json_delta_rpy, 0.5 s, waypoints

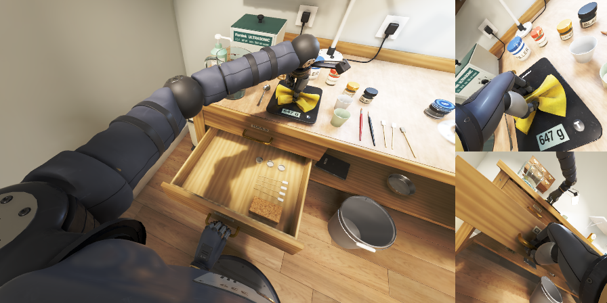R 264 136 21, 71 0 -71, 71 1 71, 0, tips 15 47 122, 21 52 126, 4 46 123, -12 47 120, -27 57 110. L 723 33 280, 2 -1 -100, -100 2 -2, 4, tips 15 -35 123, 23 -54 125, 6 -55 125, -10 -41 62, -21 -39 56. Camera 118 31 672, 56 25 -79, 41 -91 0

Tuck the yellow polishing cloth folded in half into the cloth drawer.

{"right": {"position": {"x": -0.2, "y": -0.1, "z": 0.3}, "rotation": {"roll": 0.0, "pitch": 0.0, "yaw": -0.1}, "thumb": {"thumb_x": 3.6, "thumb_y": 20.7, "thumb_z": -10.8}, "index": {"index_x": -2.5, "index_y": -20.9, "index_z": -9.0}, "middle": {"middle_x": 0.6, "middle_y": -4.8, "middle_z": -2.3}, "ring": {"ring_x": 0.0, "ring_y": -0.2, "ring_z": -0.1}, "little": {"little_x": 0.6, "little_y": -1.5, "little_z": -0.4}}, "left": {"position": {"x": -3.3, "y": -0.1, "z": -4.1}, "rotation": {"roll": 0.3, "pitch": 0.6, "yaw": 0.1}, "grip": 0.00, "thumb": {"thumb_x": 0.1, "thumb_y": -2.5, "thumb_z": 0.2}, "index": {"index_x": -0.2, "index_y": 2.3, "index_z": 0.1}, "middle": {"middle_x": -0.2, "middle_y": 3.6, "middle_z": -1.4}, "ring": {"ring_x": 0.1, "ring_y": -0.9, "ring_z": -4.4}, "little": {"little_x": -0.3, "little_y": -1.1, "little_z": -3.4}}}
